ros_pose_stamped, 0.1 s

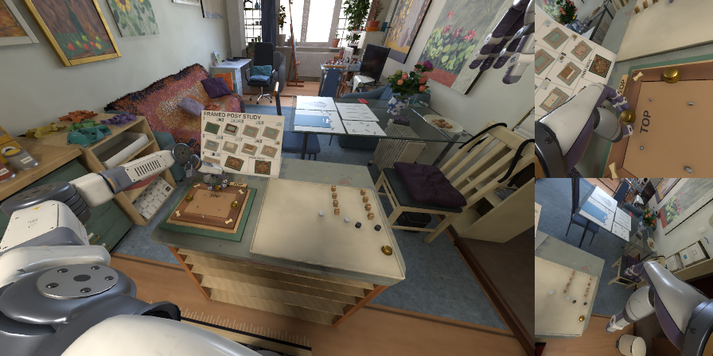R 590 -161 543, 0 0 -100, 100 0 0, 96, tips 15 -12 123, 21 106 124, 4 106 125, -13 107 122, -28 104 102. L 543 469 57, -1 1 -100, -82 58 1, 29, tips 15 -25 124, 24 -69 126, 6 -69 125, -10 -40 66, -22 -39 59. Base. Head 25 41. Camera 126 35 599, 68 32 -66, 42 -91 0
right_pose: {position: {x: 0.5902, y: -0.1607, z: 0.5434}, orientation: {x: -0.707, y: -0.707, z: -0.001, w: 0.000}}
right_gripper: {position: 0.0960}
right_thumb: {thumb_x: 0.0149, thumb_y: -0.0120, thumb_z: 0.1231}
right_index: {index_x: 0.0211, index_y: 0.1056, index_z: 0.1242}
right_middle: {middle_x: 0.0040, middle_y: 0.1063, middle_z: 0.1253}
right_ring: {ring_x: -0.0125, ring_y: 0.1067, ring_z: 0.1216}
right_little: {little_x: -0.0281, little_y: 0.1044, little_z: 0.1022}
left_pose: {position: {x: 0.5425, y: 0.4688, z: 0.0569}, orientation: {x: 0.459, y: -0.888, z: -0.005, w: 0.003}}
left_gripper: {position: 0.0287}
left_thumb: {thumb_x: 0.0151, thumb_y: -0.0251, thumb_z: 0.1242}
left_index: {index_x: 0.0236, index_y: -0.0686, index_z: 0.1256}
left_middle: {middle_x: 0.0065, middle_y: -0.0690, middle_z: 0.1249}
left_ring: {ring_x: -0.0100, ring_y: -0.0403, ring_z: 0.0658}
left_little: {little_x: -0.0217, little_y: -0.0390, little_z: 0.0593}
base: {forward: 0.0000, left: 0.0000, turn_left: 0.000}
head: {pan: 0.433, tilt: 0.720}

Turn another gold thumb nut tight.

right_pose: {position: {x: 0.5909, y: -0.1608, z: 0.5431}, orientation: {x: -0.707, y: -0.707, z: 0.000, w: 0.000}}
left_pose: {position: {x: 0.5431, y: 0.4678, z: 0.0569}, orientation: {x: 0.600, y: -0.800, z: 0.000, w: 0.000}}
left_gripper: {position: 0.0290}
left_thumb: {thumb_x: 0.0151, thumb_y: -0.0255, thumb_z: 0.1243}
left_middle: {middle_x: 0.0065, middle_y: -0.0689, middle_z: 0.1250}
left_ring: {ring_x: -0.0100, ring_y: -0.0402, ring_z: 0.0649}
left_little: {little_x: -0.0208, little_y: -0.0386, little_z: 0.0595}
base: {forward: 0.0000, left: 0.0001, turn_left: 0.000}
